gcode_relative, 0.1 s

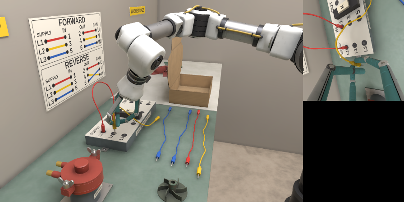R 644 -13 129, 48 -19 -86, -59 66 -47, 20, tips 0 28 181, 11 3 199, -10 3 199. Base. Camera 313 638 514, 27 -88 -40, -96 -29 0

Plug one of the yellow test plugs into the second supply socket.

G91 G1 X3.9 Y-8.4 Z-1.0 A-4.5 B-2.7 C3.2 S5.6
